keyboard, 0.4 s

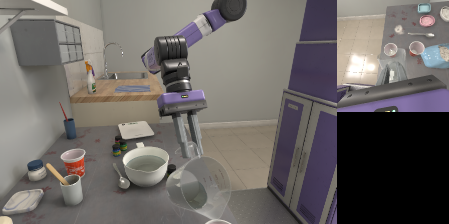R 55 236 418, 19 87 -46, -93 0 -38, 22. Camera 457, 0 31 95, 100 1 0

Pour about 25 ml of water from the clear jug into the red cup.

> d1 s2 i1 j1 x22
